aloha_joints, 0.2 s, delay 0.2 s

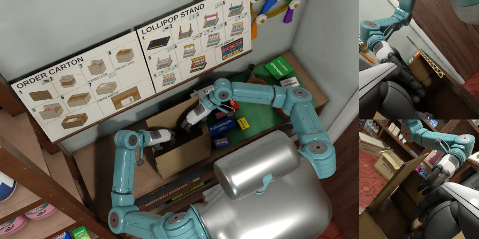R joints 62 28 -66 95 89 -60 -35, 433 2 197, 0 17 -99, 1 99 17, 32, tips 14 18 125, 21 66 125, 4 66 125. L joints 38 33 -28 102 85 -86 -49, 420 130 196, 0 -17 -99, 1 99 -17, 31, tips 15 -19 125, 21 -65 125, 4 -65 125. Torso joints 419. Base. Camera -154 285 1648, 40 -16 -90, -46 -89 -5
[0.660, 0.578, -0.496, 1.780, 1.485, -1.498, -0.858, 0.32, 0.015, -0.019, 0.125, 0.021, -0.065, 0.125, 0.004, -0.065, 0.125, 1.091, 0.488, -1.158, 1.666, 1.548, -1.044, -0.604, 0.34, 0.014, 0.018, 0.125, 0.021, 0.066, 0.125, 0.004, 0.066, 0.125, 0.419, 0.000, 0.000, 0.000]

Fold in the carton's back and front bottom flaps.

[0.790, 0.584, -0.467, 1.928, 1.543, -1.575, -0.700, 0.33, 0.015, -0.023, 0.124, 0.021, -0.070, 0.125, 0.004, -0.070, 0.125, 1.236, 0.454, -1.104, 1.699, 1.553, -1.123, -0.481, 0.34, 0.015, 0.022, 0.124, 0.021, 0.070, 0.125, 0.004, 0.070, 0.125, 0.419, 0.000, 0.000, 0.000]
